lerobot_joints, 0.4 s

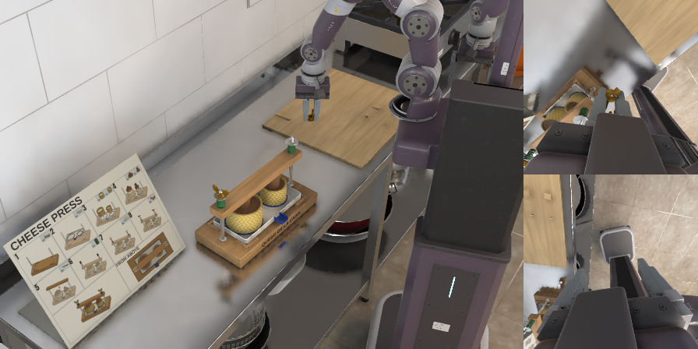R joints -47 7 20 113 0 40 46, 282 47 299, 0 0 -100, 0 -100 0, 94. L joints 86 6 34 117 1 24 -73, 80 473 228, 1 0 -100, 24 -97 1, 19. Torso joints 827. Base. Camera -1521 171 1361, 74 21 -64, 27 -96 0
{"right_j1.pos": -46.5, "right_j2.pos": 7.2, "right_j3.pos": 20.4, "right_j4.pos": 112.8, "right_j5.pos": 0.1, "right_j6.pos": 39.7, "right_j7.pos": 46.5, "right_grip.pos": 100, "left_j1.pos": 86.3, "left_j2.pos": 5.7, "left_j3.pos": 34.0, "left_j4.pos": 116.6, "left_j5.pos": 1.1, "left_j6.pos": 23.8, "left_j7.pos": -73.3, "left_grip.pos": 21, "t1.pos": 827.2, "forward.pos": 0.0, "left.pos": 0.0, "turn_left.pos": 0.0}

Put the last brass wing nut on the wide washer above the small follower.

{"right_j1.pos": -46.5, "right_j2.pos": 7.2, "right_j3.pos": 20.4, "right_j4.pos": 112.8, "right_j5.pos": 0.0, "right_j6.pos": 39.6, "right_j7.pos": 46.5, "right_grip.pos": 100, "left_j1.pos": 98.6, "left_j2.pos": 9.2, "left_j3.pos": 29.4, "left_j4.pos": 109.5, "left_j5.pos": -0.3, "left_j6.pos": 31.9, "left_j7.pos": -82.4, "left_grip.pos": 0, "t1.pos": 827.2, "forward.pos": -0.1, "left.pos": 0.0, "turn_left.pos": 0.0}
